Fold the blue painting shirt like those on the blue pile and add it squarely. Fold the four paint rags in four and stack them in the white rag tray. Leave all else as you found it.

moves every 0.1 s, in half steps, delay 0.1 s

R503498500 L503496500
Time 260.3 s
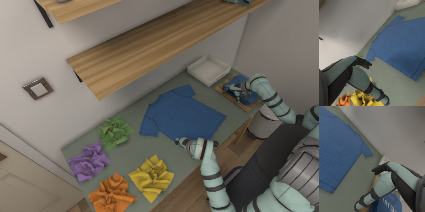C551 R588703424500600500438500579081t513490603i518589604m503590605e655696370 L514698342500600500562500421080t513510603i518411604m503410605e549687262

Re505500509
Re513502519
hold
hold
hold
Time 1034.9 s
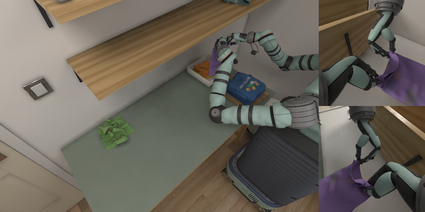C551 R589661495450572549422439510000t512523604i516536603m504537605e684692476 L572659485483570569480567428000t513472604i518461604m503461604e556679376

hold
hold
hold
hold
hold
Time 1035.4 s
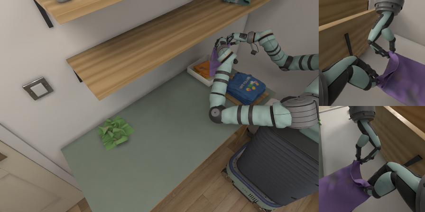C551 R589661495450572549422439510000t512523604i516536603m504537605e684692476 L572659485483570569480567428000t513472604i518461604m503461604e556679376

hold
hold
hold
hold
hold
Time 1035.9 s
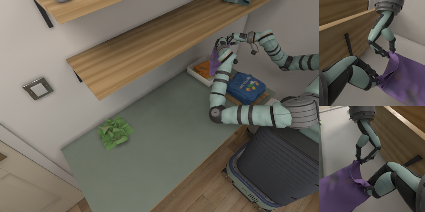C551 R589661495450572549422439510000t512523604i516536603m504537605e684692476 L572659485483570569480567428000t513472604i518461604m503461604e556679376

hold
hold
hold
hold
hold
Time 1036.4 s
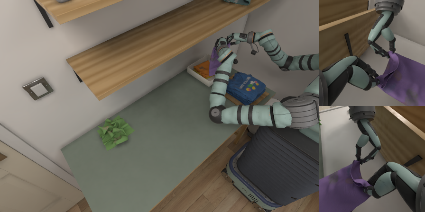C551 R589661495450572549422439510000t512523604i516536603m504537605e684692476 L572659485483570569480567428000t513472604i518461604m503461604e556679376

hold
R497500500 L497500500
R492504501 L493504499
R490510499 L490510499
R491514498 L488512498
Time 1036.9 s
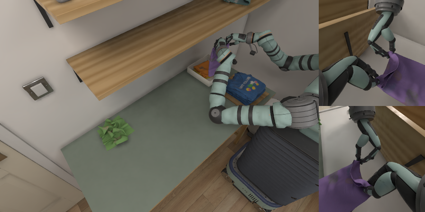C551 R587662495450572549422439510000t512523604i516536603m504537605e683692476 L570661486483570569480566428000t513472604i518461604m503461604e556679376

R494516495 L494516495
R496520492 L498518493
R501520490 L501520490
R505518491 L503518490
R506514492 L506514490
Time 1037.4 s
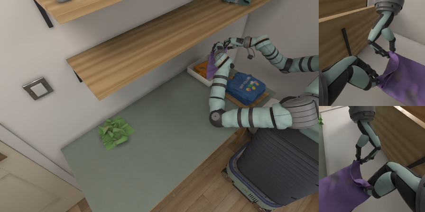C551 R586668493450571549422439510000t512523604i516536603m504537605e684695473 L569667484483570569480567428000t513472604i518461604m503461604e557682372

R505510494 L506510492
R501504498 L502504501
R495500506 L495502509
R490500515 L490500515
R486502522 L486500520
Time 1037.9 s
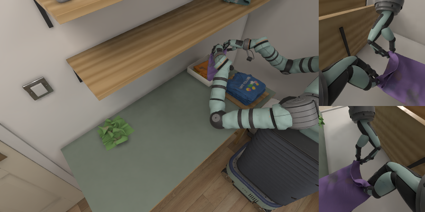C551 R585670495450572549422439510000t512523604i516536603m504537605e685696473 L568669485483570569480567428000t513472604i518461604m503461604e557683372

R484502526 L485502524
R482502527 L484504526
R482502527500500500500 L482504527
R482502527 L482504527500498500500
R484502528498500499500 L482504527
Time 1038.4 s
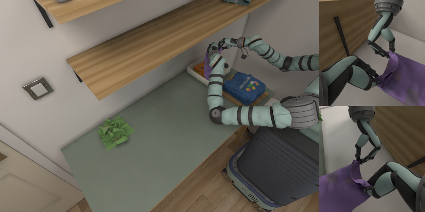C551 R579672502450572548421439510000t512523604i516536603m504537605e683692476 L562671493483570569480566428000t513472604i518461604m503461604e557680377

R484502528498498499500 L484504528498498499500
R484504528 L482504527
R482506527 L484506526
R484506526497498500500 L485506527498498499500
R485506527 L485508527
